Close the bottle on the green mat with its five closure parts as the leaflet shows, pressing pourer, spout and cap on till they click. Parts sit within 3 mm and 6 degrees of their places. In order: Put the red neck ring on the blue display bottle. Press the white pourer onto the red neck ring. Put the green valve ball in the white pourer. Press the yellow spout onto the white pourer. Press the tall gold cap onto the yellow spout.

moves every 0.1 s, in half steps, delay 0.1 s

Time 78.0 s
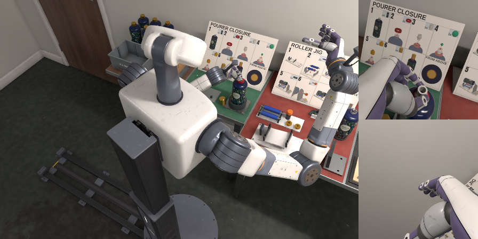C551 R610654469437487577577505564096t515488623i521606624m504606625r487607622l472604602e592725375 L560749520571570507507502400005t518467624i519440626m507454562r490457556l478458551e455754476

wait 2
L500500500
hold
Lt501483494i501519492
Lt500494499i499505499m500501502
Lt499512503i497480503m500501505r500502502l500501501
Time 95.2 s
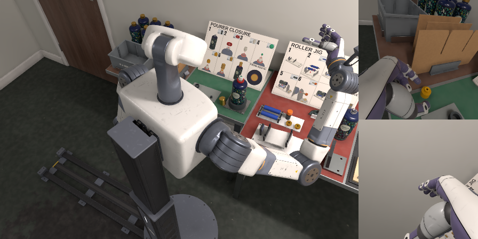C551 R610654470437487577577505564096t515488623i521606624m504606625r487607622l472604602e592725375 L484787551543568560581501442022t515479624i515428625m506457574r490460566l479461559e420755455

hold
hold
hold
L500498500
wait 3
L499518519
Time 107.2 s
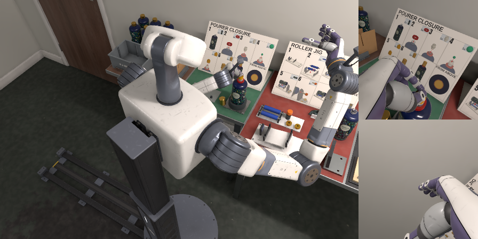C551 R610654469437487577577505564096t515488623i521606624m504606625r487607622l472604602e592725374 L560744520569567527533503406000t518458623i518448624m506456565r490459558l479460553e461750481

L504502503t499493497i501508497r500499500
L503492501t498505500i499495500m500500502r500501502l500500502
L488490495498500501500t498520502i498481502m500501508r500501506l501502506
L464496485t499524502i498476502m500501506l500501504
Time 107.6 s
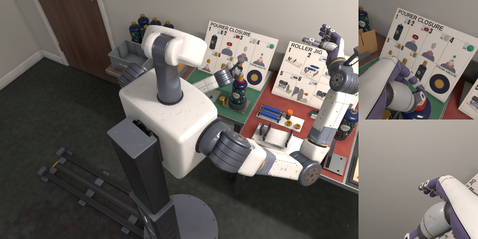C551 R610654470437487577577505564096t515488623i521606624m504606625r487607622l472604602e592725375 L560743520568569526533503406000t516459623i517447624m507456564r490458557l478459552e462750482

L440520479499502498500i498481501e433514491
L429550475500504496500m500500502r500500502l500500502e405518486
L427576476500504496500m500500504r500500502e388516480
L433586478502504495500i500499500r500500502e389508473
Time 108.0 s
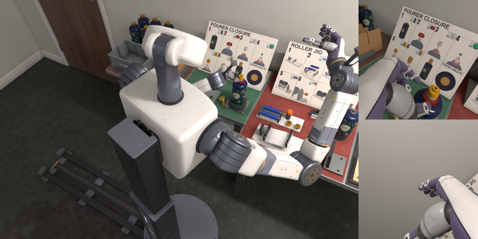C551 R610654469437487577577505564096t515488623i521606624m504606625r487607622l472604602e592725375 L551746516569568525532502405027t515482625i515424625m507457570r490459563l478460556e451752480

L439590481502506495500r500500502l500500502e391500474
L443596484502506495500e399494474
L449596490499506494500e415492479
L457598497499506494500r500500501l501501501e430490482
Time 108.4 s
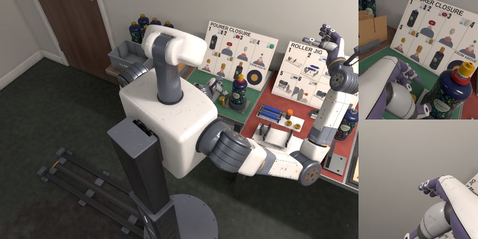C551 R610654470437487577577505564096t515488623i521606624m504606625r487607622l472604602e592725375 L539764512572565523529501404028t515483625i515423625m507457574r490459565l478460559e430753475

L473590508500504496500e457492489
L492578518501504497500
L504556519
L506528510499502498500
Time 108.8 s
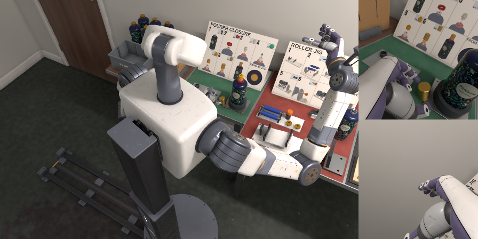C551 R610654470437487577577505564096t515488623i521606624m504606625r487607622l472604602e592725375 L533781513575563520526500403028t515483625i515423625m507457574r490460566l479461560e421751472

hold
hold
hold
L511508524
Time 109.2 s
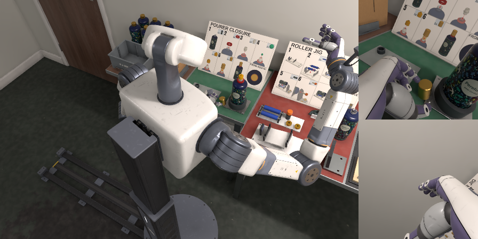C551 R610654470437487577577505564096t515488623i521606624m504606625r487607622l472604602e592725375 L534785514576562519525500403028t515483625i515423625m507457574r490460566l479461560e421751472

L522518543
L527530544
L523538529e530504509
L518538515e523504503
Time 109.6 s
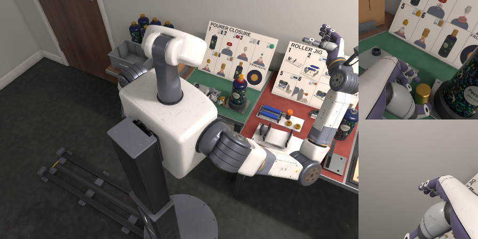C551 R610654470437487577577505564096t515488623i521606624m504606625r487607622l472604602e592725375 L537788520576562519525500403028t515483625i515423625m507457574r490460566l479461560e425752474

L511530508e519504501
L505518502
hold
hold
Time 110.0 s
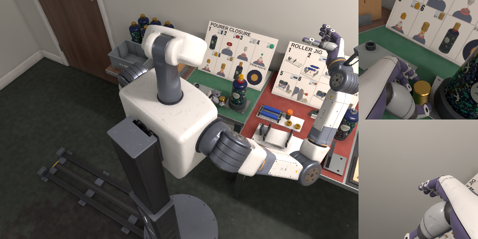C551 R610654470437487577577505564096t515488623i521606624m504606625r487607622l472604602e592725375 L539794522576563519525500403028t515483625i515423625m507457574r490460566l479461560e429753474

hold
Lt500495500i500505500
hold
Lt499495500i500505500
Lt499495500i500505500
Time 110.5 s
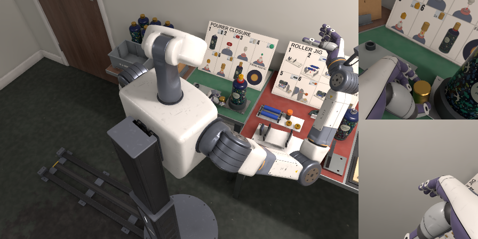C551 R610654470437487577577505564096t515488623i521606624m504606625r487607622l472604602e592725375 L539794523576562519525500403023t515480625i515427625m507457574r490460566l479461560e429753474

Lt500496500i500505500
Lt500500499i500505500
Lt501495499i501505499r500500499l500500499
Lt501488497i502511497m500500497r500500497l500500498
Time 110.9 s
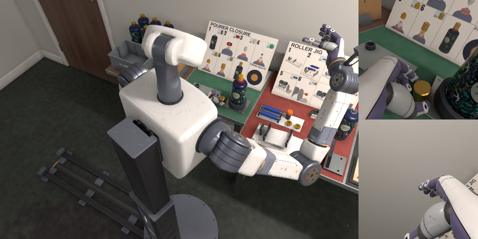C551 R610654470437487577577505564096t515488623i521606624m504606625r487607622l472604602e592725375 L539794523576562519525500403019t515478624i515431626m507457574r490460566l479461560e429753474

Lt502482496i502514496l501500497
Lt501483496m500500497r500500497
L500488500i501514496m500500497r500500497l501500497
L499464498m500500497
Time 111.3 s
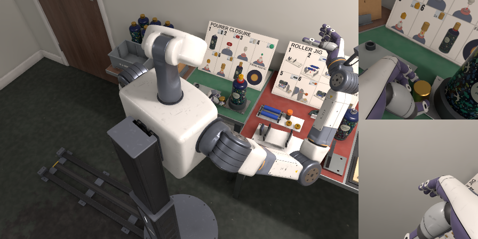C551 R610654470437487577577505564096t515488623i521606624m504606625r487607622l472604602e592725375 L539794522576563519525500403017t515476624i516432625m507457571r490460563l480461557e429753474

L496434497504502503500t502484496m500500497r500500497l500500497
L494408494506506506500e484484529
L496392493508508510500m500500497r499500497l500500498e487478542
L500386491506510510500e496478546
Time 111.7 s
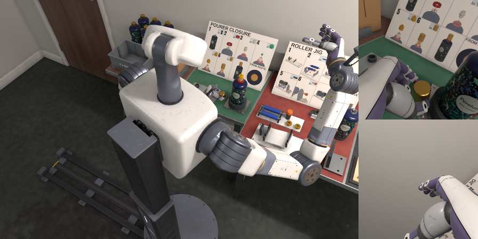C551 R610654470437487577577505564096t515488623i521606624m504606625r487607622l472604602e592725375 L539780522575564519523503403017t515476624i515432625m507456567r491460560l479461554e427751477

L504386491507510512500m500500497r500499498l500499498e508480544
L508386493507510512500e519482542
L514386492509510511500e532482544
L519392494506510510500t501484496m500499498r499499499l500499499e545484544
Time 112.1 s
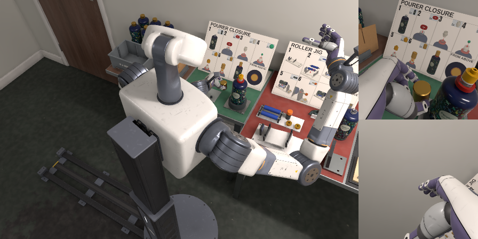C551 R610654470437487577577505564096t515488623i521606624m504606625r487607622l472604602e592725375 L539758520570569518516509402017t515476624i515432625m507456564r490459557l479460552e427747485

L528400493506510510500e559484540
L537412496505508509500e570486535
L542434497506506506500m500499500r500499499l500499499e569488526
L546458500505504504500e563492518
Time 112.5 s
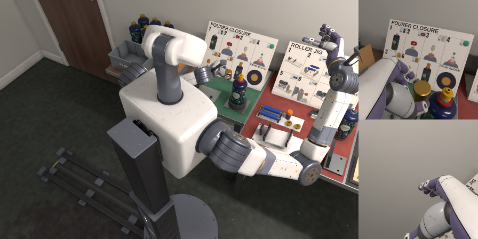C551 R610654470437487577577505564096t515488623i521606624m504606625r487607622l472604602e592725375 L545739519567573516509514401017t515476624i515432625m507455563r490458557l478459551e438744493

L535478501502502503500e546494509
L519490501
L504498500
hold
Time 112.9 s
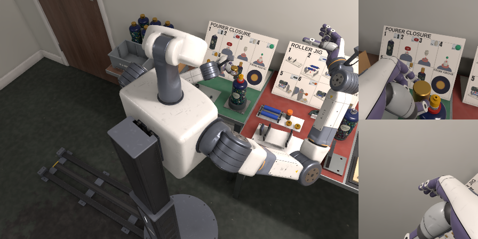C551 R610654470437487577577505564096t515488623i521606624m504606625r487607622l472604602e592725375 L550735519565574516508515401018t515476624i515432625m507455563r490458556l478459551e447743496

hold
hold
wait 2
L500502500
hold
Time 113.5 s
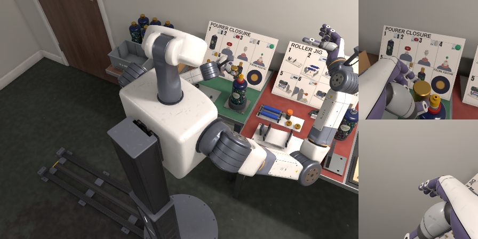C551 R610654470437487577577505564096t515488623i521606624m504606625r487607622l472604602e592725375 L550735519566574516508515401018t515476624i515432625m507455563r490458556l478459551e447743496

hold
hold
L523502496509500500500
L543504495519500501500
L553512493526500502500
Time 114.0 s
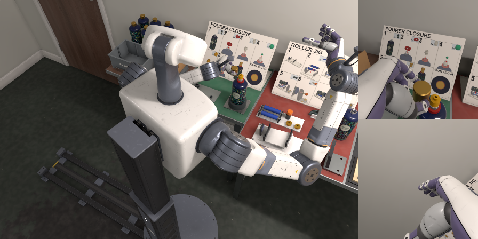C551 R610654470437487577577505564096t515488623i521606624m504606625r487607622l472604602e592725375 L551736519566573518508517402018t515476624i515432625m507455563r490458556l478459551e448743495

L549518493526500502500
L529522495519500501500
L513522499
L501516506500500500500
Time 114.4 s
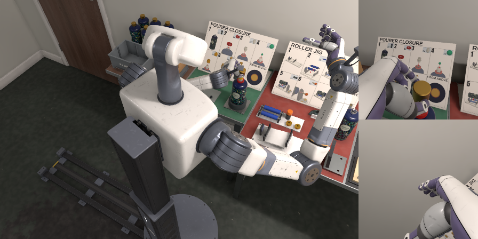C551 R610654470437487577577505564096t515488623i521606624m504606625r487607622l472604602e592725375 L561738518565570529507532406018t515476624i515432625m507455563r490458556l478459551e455744493

L500508509493500499500t500484496i503515496r500499500
L499504510484500500500e498494508
L499504510477500499500e500494509
L499508510476500497500e498496505
